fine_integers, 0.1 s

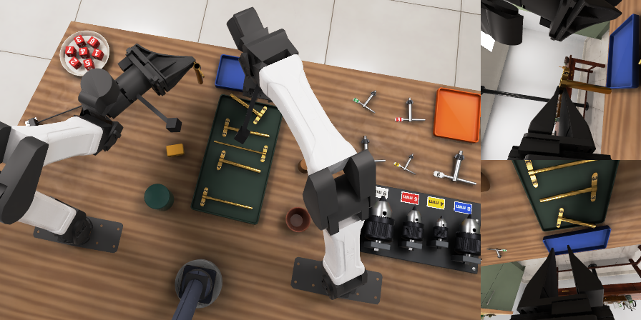R 416 -64 105, 29 -6 -95, 3 100 -5, 24. L 439 97 171, 80 -59 0, 0 1 -100, 8. Camera 92 -77 943, 21 4 -98, 19 -98 0
41568,-6405,10513,309,28425,-771,2400,43888,9657,17083,-8322,16632,-16552,774

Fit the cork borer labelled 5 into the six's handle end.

41767,-6981,8483,2730,28915,-425,2374,43903,9636,17100,-8311,16629,-16556,0
